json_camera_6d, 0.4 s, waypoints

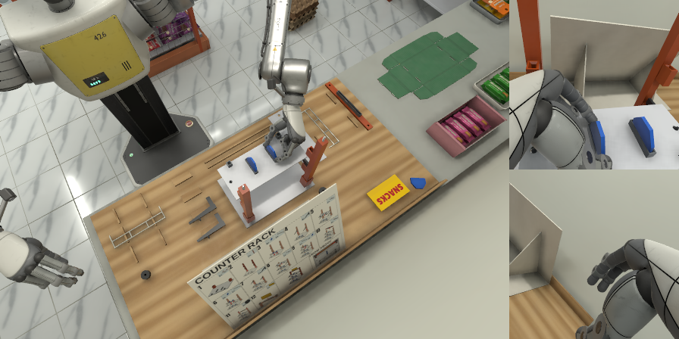R -421 222 613, 42 56 72, 75 24 -62, 57, tips 13 14 134, 26 87 136, 6 88 136, -11 44 72. L 56 -53 821, -55 64 54, -57 -76 32, 30, tips 13 -17 134, 16 -77 135, 7 -49 67, -11 -47 60. Base. Camera 1701, -2 -38 -92
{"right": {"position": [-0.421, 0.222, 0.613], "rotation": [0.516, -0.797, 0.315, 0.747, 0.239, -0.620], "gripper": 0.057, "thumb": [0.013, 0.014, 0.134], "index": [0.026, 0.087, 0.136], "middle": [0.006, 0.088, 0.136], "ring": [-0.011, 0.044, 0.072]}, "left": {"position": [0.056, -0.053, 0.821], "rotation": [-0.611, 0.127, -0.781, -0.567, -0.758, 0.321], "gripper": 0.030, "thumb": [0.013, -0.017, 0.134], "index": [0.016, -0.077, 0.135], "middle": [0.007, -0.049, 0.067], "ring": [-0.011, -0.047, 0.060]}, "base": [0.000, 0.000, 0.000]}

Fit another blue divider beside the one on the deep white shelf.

{"right": {"position": [-0.421, 0.223, 0.613], "rotation": [0.516, -0.797, 0.314, 0.747, 0.239, -0.620], "gripper": 0.057, "thumb": [0.012, 0.015, 0.134], "index": [0.026, 0.088, 0.136], "middle": [0.007, 0.088, 0.136], "ring": [-0.011, 0.043, 0.071]}, "left": {"position": [0.056, -0.054, 0.821], "rotation": [-0.611, 0.127, -0.781, -0.567, -0.758, 0.321], "gripper": 0.031, "thumb": [0.013, -0.016, 0.134], "index": [0.016, -0.078, 0.135], "middle": [0.007, -0.048, 0.068], "ring": [-0.011, -0.047, 0.060]}, "base": [0.000, 0.000, 0.000]}
